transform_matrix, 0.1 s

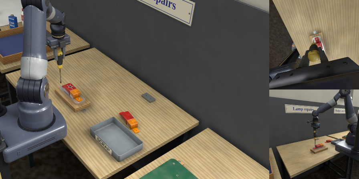R 348 296 244, 0 1 -100, 100 -2 0, 31. Base. Camera -383 -1091 1136, 56 60 -57, 76 -64 8
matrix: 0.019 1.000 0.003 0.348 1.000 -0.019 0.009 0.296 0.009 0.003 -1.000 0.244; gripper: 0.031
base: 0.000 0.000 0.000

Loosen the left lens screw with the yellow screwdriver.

matrix: 0.024 1.000 0.003 0.348 1.000 -0.024 0.005 0.296 0.005 0.002 -1.000 0.241; gripper: 0.022
